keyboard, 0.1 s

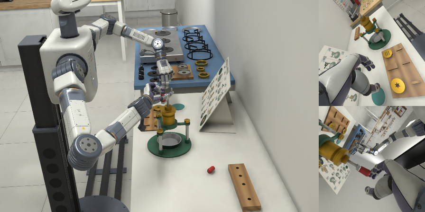R -4 724 1499, 84 7 54, -54 -3 84, 29, tips 15 24 124, 22 68 125, 7 69 126, -10 40 66, -21 40 59. L -16 874 1914, 0 100 0, -30 0 96, 46, tips 15 -17 124, 24 -77 126, 7 -77 125, -10 -40 66, -22 -39 60. Base. Camera 1047, -2 47 88, 100 4 0

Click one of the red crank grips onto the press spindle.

R> d1 f3 L> x1
